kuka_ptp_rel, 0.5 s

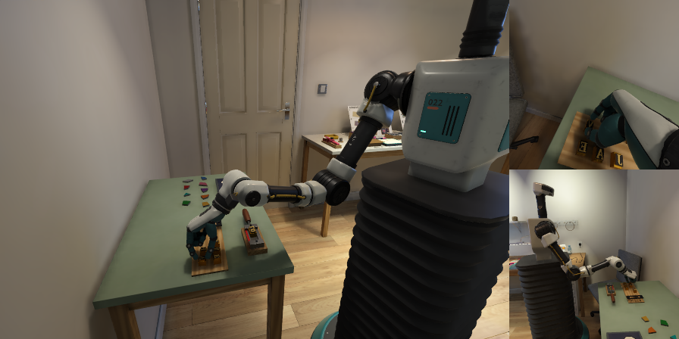R joints 23 7 84 6 -63 27, 594 -269 817, 14 26 -96, 93 -38 3, 8, tips 15 31 125, 16 63 125, 7 44 74, -10 40 66, -21 39 60. Torso joints 353. Camera 721 270 1280, -45 -82 -36, -88 48 0

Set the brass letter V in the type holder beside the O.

PTP_REL {A1 -0.05, A2 -0.08, A3 -0.77, A4 -0.04, A5 0.81, A6 -0.08}
GRIP(0.0)
SET_thumb({thumb_x 0.2, thumb_y 5.6, thumb_z -2.1})
SET_index({index_x 0.9, index_y -3.4, index_z -0.9})
